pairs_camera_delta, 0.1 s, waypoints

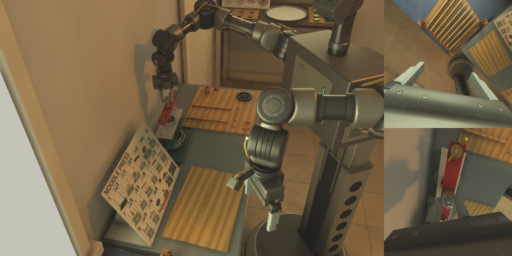R -113 -131 1619, 4 80 60, 98 -16 15, 31. L 167 195 875, 4 79 61, -31 -57 76, 110. Base. Camera 1168, -4 -79 -61

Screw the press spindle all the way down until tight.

R: position x=+0 y=+1 z=+1 rotation rx=+1.8 ry=+40.2 rz=+31.3 grip=-30 | L: position x=+1 y=+1 z=-1 | base forward=+0 left=+0 turn_left=+0.0
